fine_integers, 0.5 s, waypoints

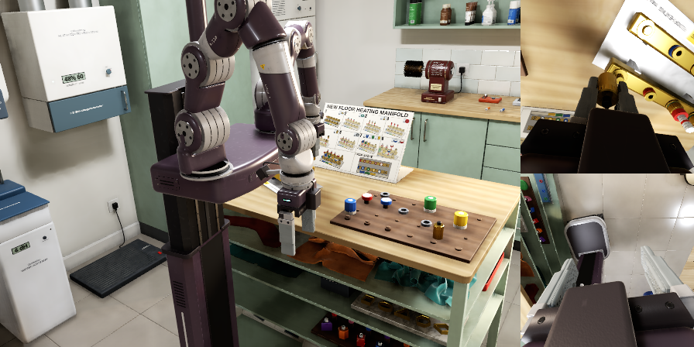R 329 -248 269, 0 0 -100, 0 -100 0, 94. L 18 565 155, 0 1 -100, -97 23 0, 29. Base. Camera 693 -1024 759, -46 81 -37, 88 48 -6
32919,-24774,26886,-31412,-2,26,9400,1806,56542,15512,-19426,24613,41,2860,0,0,0

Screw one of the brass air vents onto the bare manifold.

32950,-24808,26870,-31411,-1,58,9400,-412,57646,14674,-20008,24138,59,0,-9,-3,1
